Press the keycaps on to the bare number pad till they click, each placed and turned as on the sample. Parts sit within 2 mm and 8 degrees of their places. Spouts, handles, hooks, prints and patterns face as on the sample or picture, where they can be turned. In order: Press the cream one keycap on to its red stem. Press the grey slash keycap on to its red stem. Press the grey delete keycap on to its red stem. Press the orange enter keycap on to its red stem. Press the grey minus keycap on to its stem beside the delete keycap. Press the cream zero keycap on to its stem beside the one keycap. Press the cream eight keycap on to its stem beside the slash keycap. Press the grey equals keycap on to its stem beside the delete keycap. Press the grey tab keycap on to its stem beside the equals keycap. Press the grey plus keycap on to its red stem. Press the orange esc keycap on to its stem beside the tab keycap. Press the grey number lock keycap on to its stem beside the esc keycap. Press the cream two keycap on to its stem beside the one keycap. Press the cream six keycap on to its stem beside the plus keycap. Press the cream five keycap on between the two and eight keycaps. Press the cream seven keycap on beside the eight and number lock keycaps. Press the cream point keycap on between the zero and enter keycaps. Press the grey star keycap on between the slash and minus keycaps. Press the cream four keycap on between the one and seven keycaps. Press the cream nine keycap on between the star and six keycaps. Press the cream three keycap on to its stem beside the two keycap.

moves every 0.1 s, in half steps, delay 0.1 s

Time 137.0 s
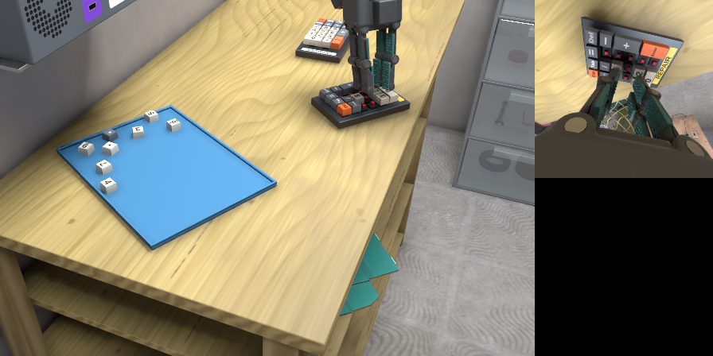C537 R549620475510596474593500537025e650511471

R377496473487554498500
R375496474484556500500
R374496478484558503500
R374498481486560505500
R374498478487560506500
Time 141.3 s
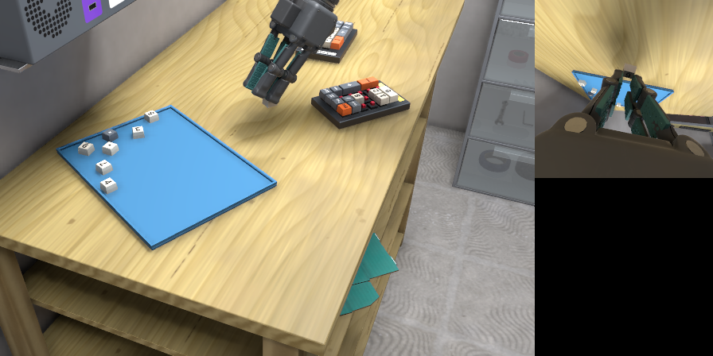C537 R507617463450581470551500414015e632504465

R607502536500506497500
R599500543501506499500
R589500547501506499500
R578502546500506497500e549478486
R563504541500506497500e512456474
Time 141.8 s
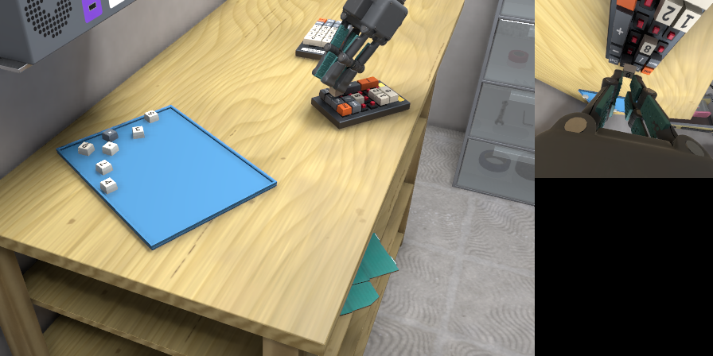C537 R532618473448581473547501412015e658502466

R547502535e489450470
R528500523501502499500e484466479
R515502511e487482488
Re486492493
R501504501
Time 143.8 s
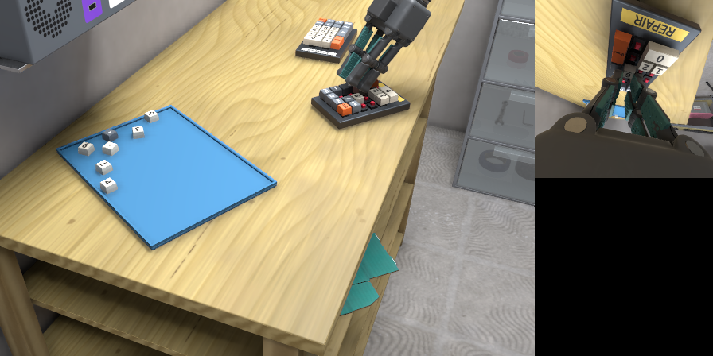C537 R543621481448582475544500410016e656494461

hold
R499502499
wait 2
R499498499
hold
R497496500
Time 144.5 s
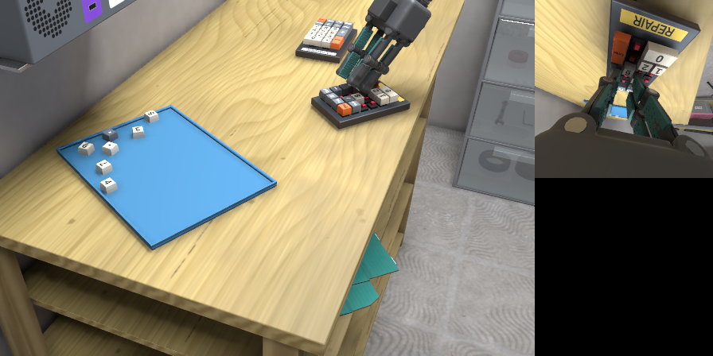C537 R543621481448582475543500410021e656494461

R497498500500500500479
hold
hold
hold
hold
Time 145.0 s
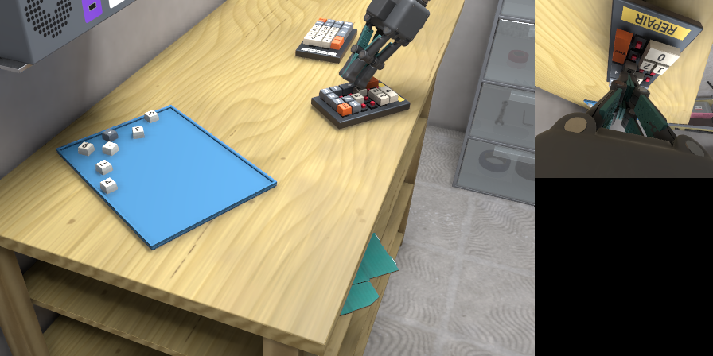C537 R542621481448582475543500410000e656494461

R500504497
R500508497500498500500
R500506497500492500500
R500506497500484500500
R500508497500484500500
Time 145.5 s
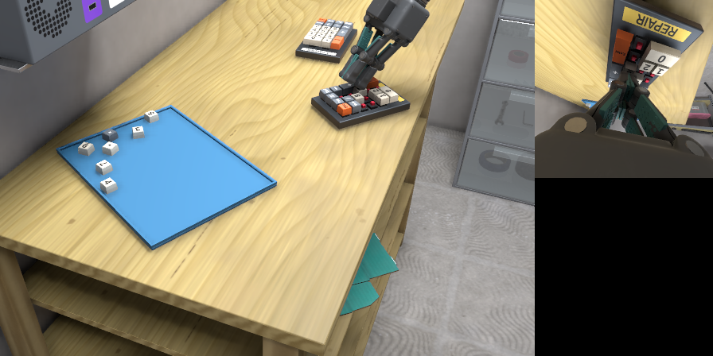C537 R542622481449582473547500412000e656495462

R500508497500490500500
R499516499
R496524498500498500500
R495530497
R493534495
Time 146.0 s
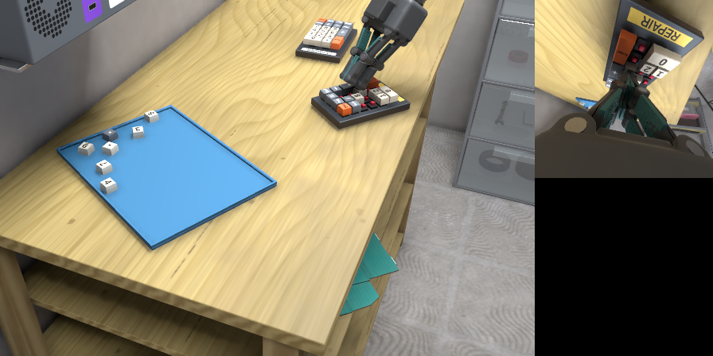C537 R542622481451582471552501415000e655497463

R495536497
hold
hold
R499518499
R500500500
R500492500
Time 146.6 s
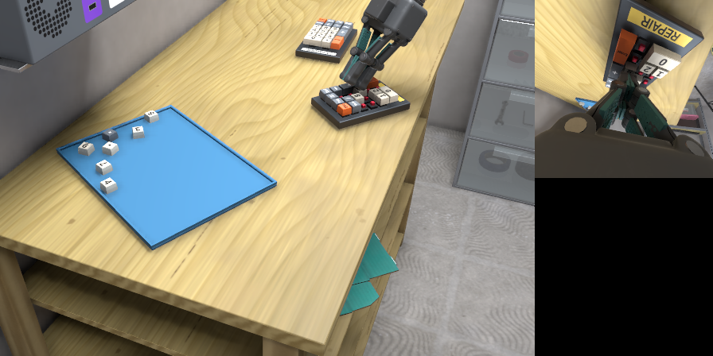C537 R543622481451582471552501415000e655497463

R495484497499498501519
R478480493
R454480490500498503500
R423486485497496505500
R399492482494496508500e439532519
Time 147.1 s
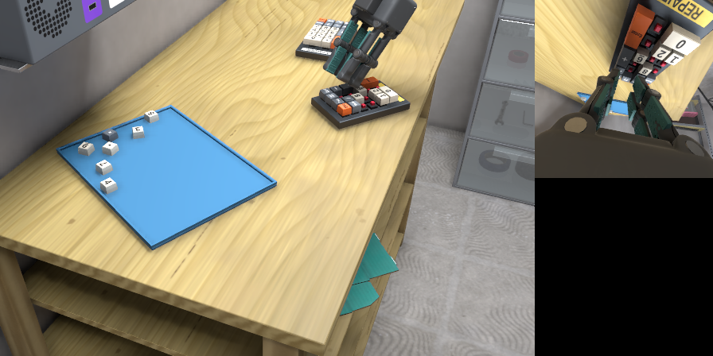C537 R535618479450581468554500416025e653496463

R385498482494494508500
R381500480495494510500
R379498478494494511500
R381496480494496511500
R381496480494496511500
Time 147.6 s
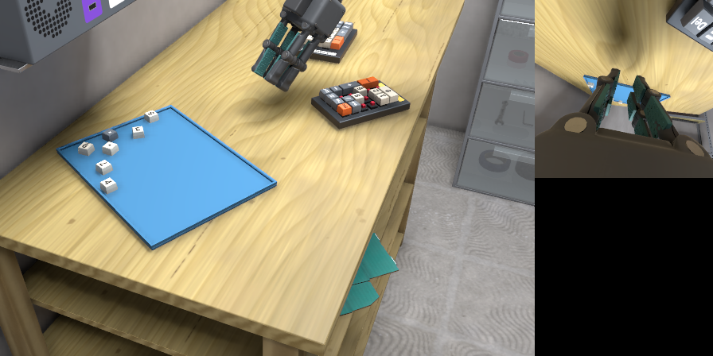C537 R504618475447575461559499419025e634507467

R379500481494494511500
R381504480494494511500e406550493
R381510480494496511500
R385514479494496511500
R395518481495496510500
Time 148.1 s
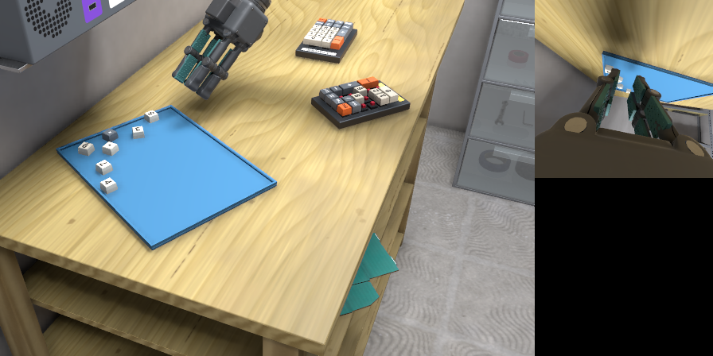C537 R472620470444568453563499422025e608520466

R422516484495498507500
R450510486
R475502490500500503500
R491500492
hold
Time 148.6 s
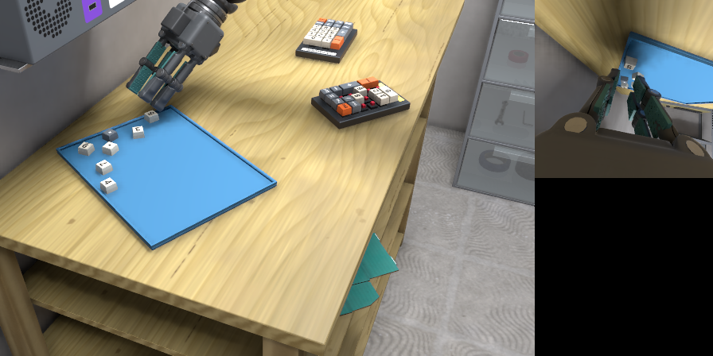C537 R457623467442565450565500424025e593530462

hold
hold
R497500497
R496502496500502500500
R496506496500504500500
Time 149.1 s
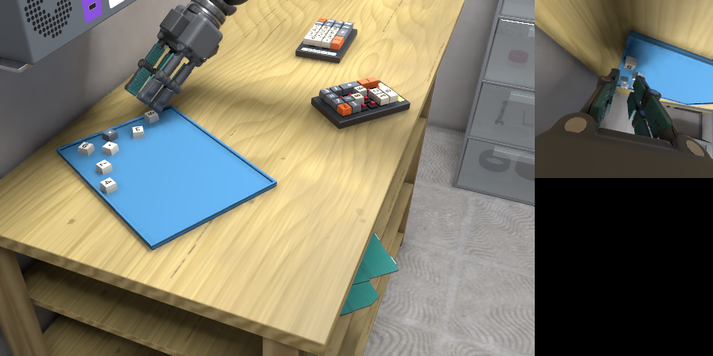C537 R456623466442565450565500424025e592530462

R497508497
R497512497
R497514497
R499510499
R500504500
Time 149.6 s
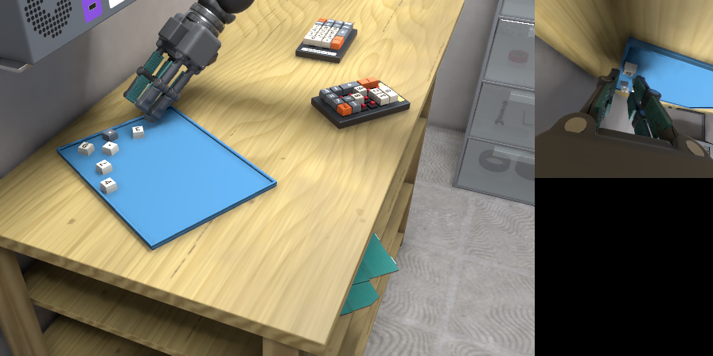C537 R455627465441565451563500423025e591532462

hold
hold
R500500497500502500485
hold
hold
hold
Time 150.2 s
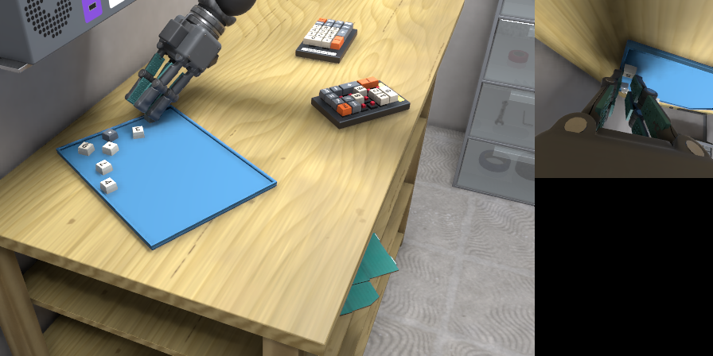C537 R456627465441564452563500422016e591532462

hold
hold
R500484500500498500490
R501470499
R507462499501500501500
R518462500501502501500
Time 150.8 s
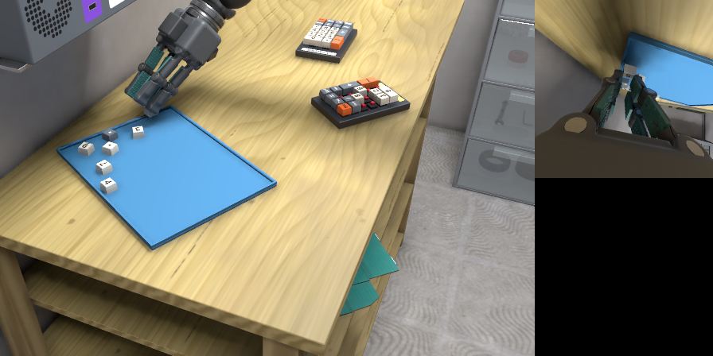C537 R456623466441564451563500423016e592531462

R545468506500504500500
R572478509499504499500
R596488512499506499500e592466528
R610496512500506500500e603470529
R613498513500506500500
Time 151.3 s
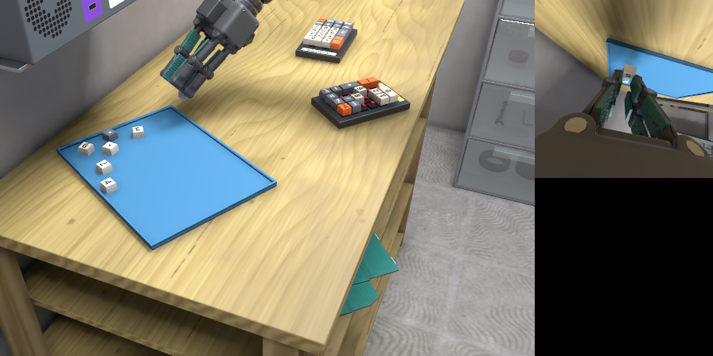C537 R473617468438564455559500419016e608522467

R614500514499506499500
R610500515500506497500
R607500512500506497500e609496518
R601500512500506500500e603492511
R600502510500506500500e582474497
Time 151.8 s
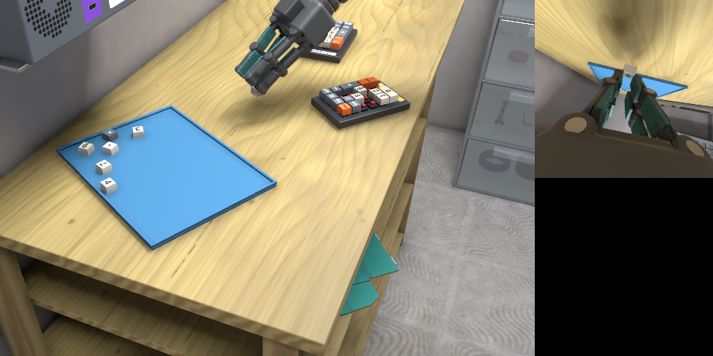C537 R500617471436564459554500416016e639519473

R601500512500506497500e568452483
R604500512500506497500e560442474
R605498514501506499500e553438469
R605500514501506499500e539432463
R597500513500506497500e510420454
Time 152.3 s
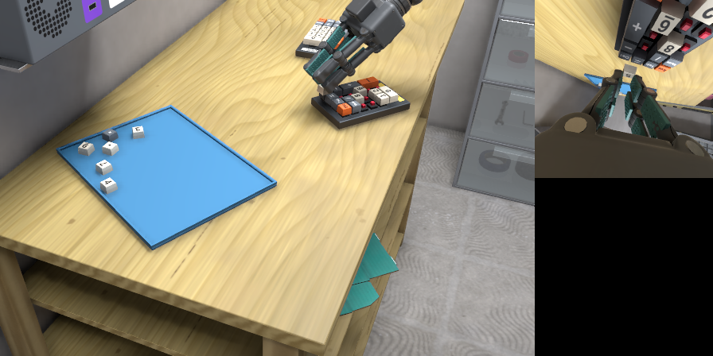C537 R531618475432564463548501412016e659508469

R580500512500506497500e489426454
R556500509e478444463
R531502505500502500500e479470479
R511506504e478486490
Re479490494
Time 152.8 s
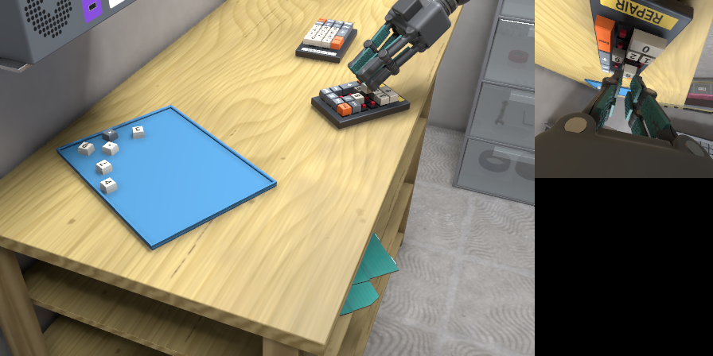C537 R547618477431564466544500410016e659493460

R501502501
Re483490493
R500498497
hold
hold
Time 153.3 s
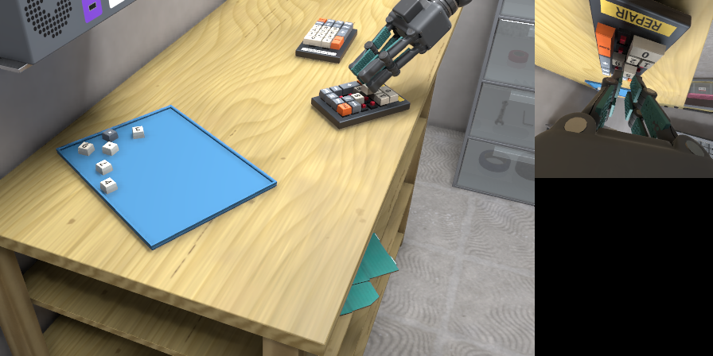C537 R547619477431564466545500410016e655490458

hold
hold
hold
hold
R499496496
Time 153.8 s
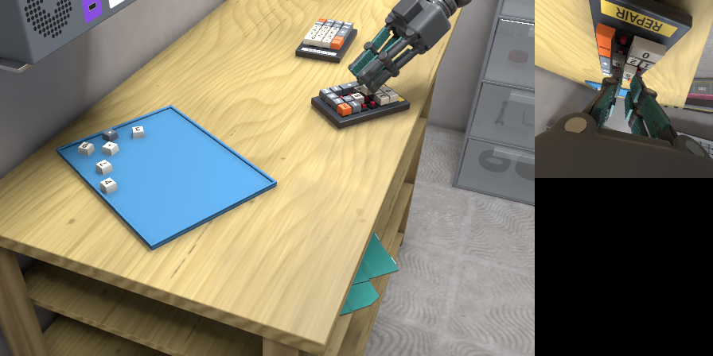C537 R547619478431564466545500410016e655491459

hold
hold
R500502500e488494495
R500504500e478492493
R499506499e479494494
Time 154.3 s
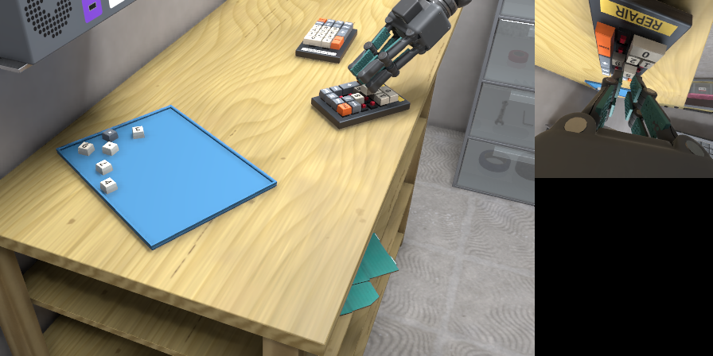C537 R547619478431564466545500410016e654490458

R500506497e482496497
R501508499e482498497
R500506500e480496496
R499504499e479494494
R500500497501498499510e481492493
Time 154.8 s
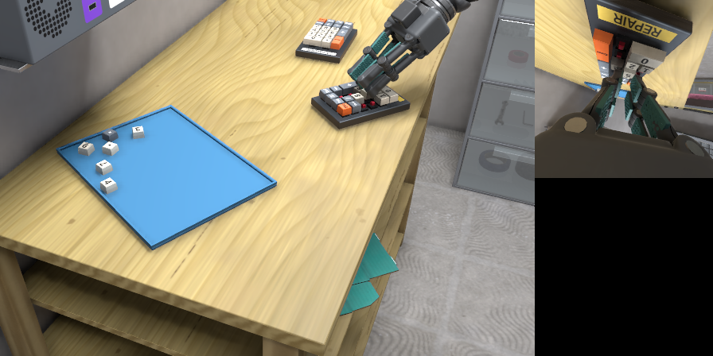C537 R546621477431564466545500410016e648489457

R500500497500498500506e488496495
R500500500500500500500
hold
hold
hold
Re492496497
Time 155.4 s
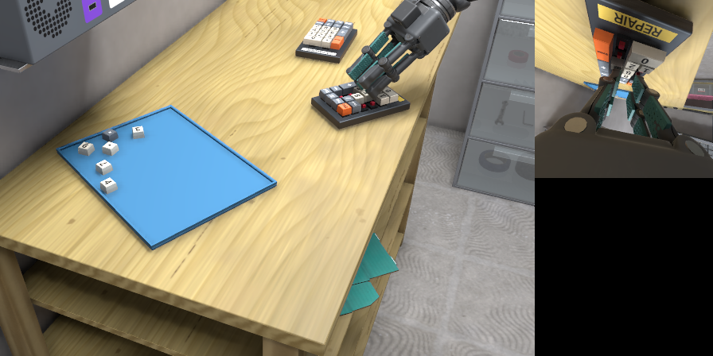C537 R546621477432564466545500411022e646488456

R499496499e482492492
Re477490489
Re478490490
R499498499
hold
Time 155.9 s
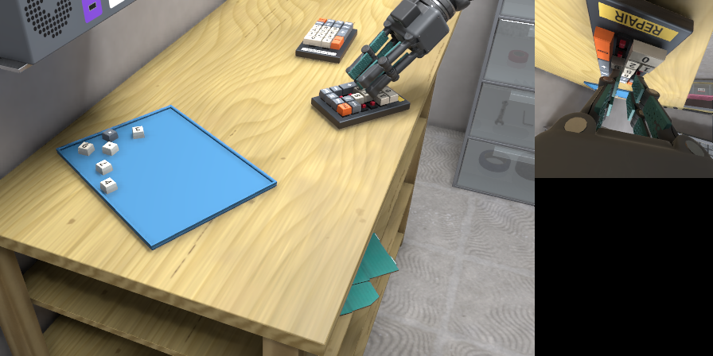C537 R546621477432564466545500411022e642486454

hold
R500498500500500500478
hold
hold
hold
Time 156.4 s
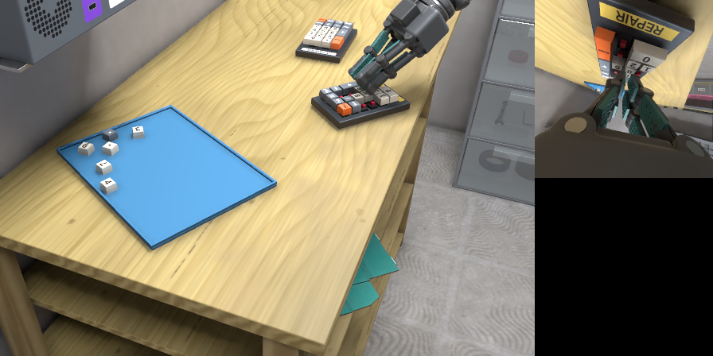C537 R546621478432564465545500411008e641486454

hold
R500504497
R500510497
R499514499
R496520498
R495526497
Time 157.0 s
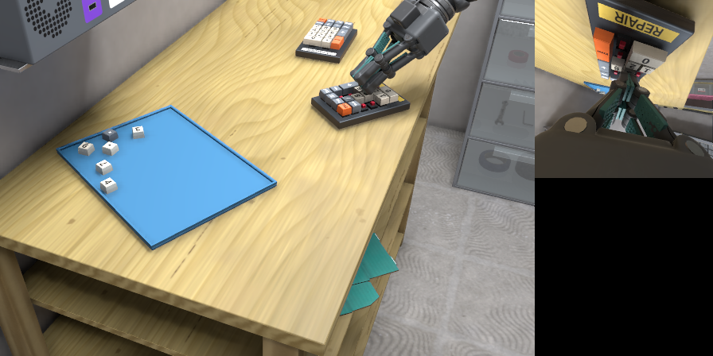C537 R546621477431564465545500411000e641486455

R495530497
hold
hold
R499514499e493504498
R500500500e495494491
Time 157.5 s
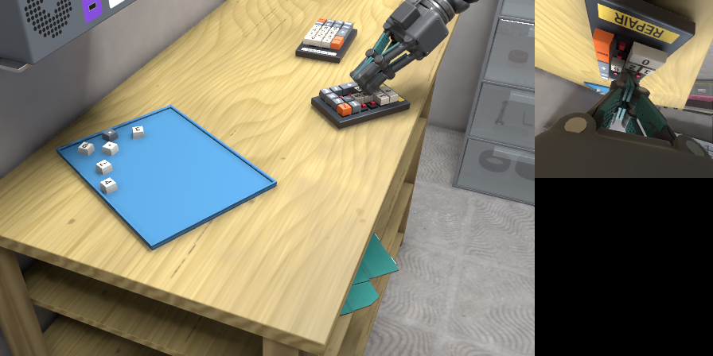C537 R546622477431564466545501411000e642487455

R500492500e496490490
R495484497500502500519e498486491
R479480489501508499500
R459480478502514496500
R430486463502524496500
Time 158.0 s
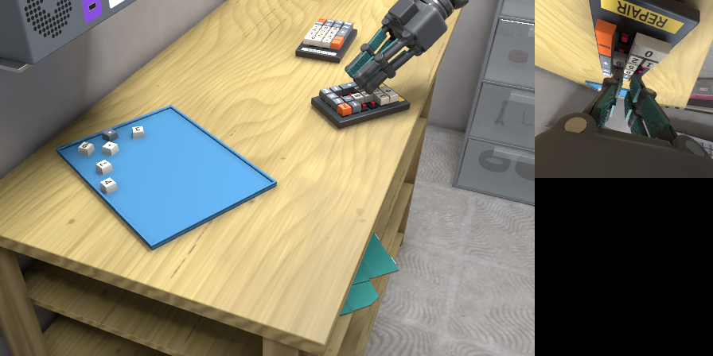C537 R544619477431565467543500410025e640484452

R405492453503532495500e482494492
R394498450502538493500e477506501
R394498450502538493500e493528522
R422498460502528493500e513540536
R453498477502518496500e527548543
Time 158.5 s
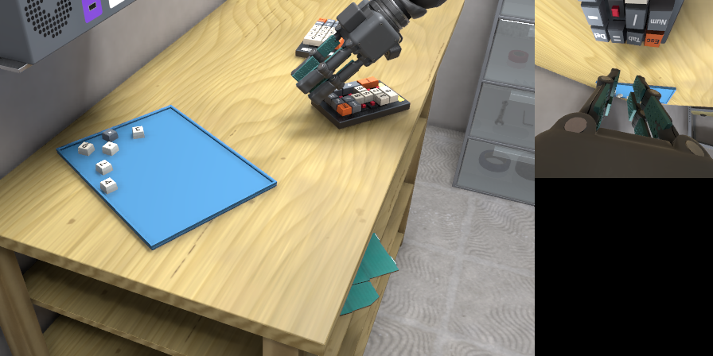C537 R520618465429569489516500401025e635485452

R466498482499514499500e542566556
R466498479499512499500e555592571
R466498482501512499500e548598567
R467498487501512499500e518574545
R449496478500518497500e473542521
